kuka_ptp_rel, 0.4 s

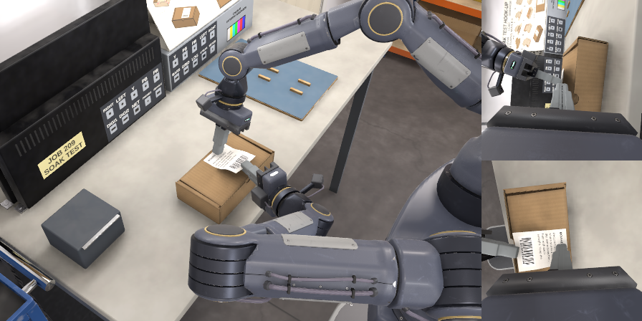R joints -20 67 -9 59 7 54 106, 610 32 77, 2 30 -95, 100 -5 0, 0. L joints 30 77 31 123 -24 -74 37, 518 46 80, 92 -36 -16, -17 1 -99, 0. Torso joints 582. Base. Camera 156 657 875, 36 -57 -74, -83 -56 3

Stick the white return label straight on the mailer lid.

R: PTP_REL {A1 0.15, A2 0.55, A3 0.03, A4 -0.06, A5 0.05, A6 -0.47, A7 -0.13}
R: GRIP(0.2)
L: PTP_REL {A1 0.00, A2 -0.01, A3 0.00, A4 -0.05, A5 0.01, A6 0.07, A7 0.03}
L: GRIP(0.3)
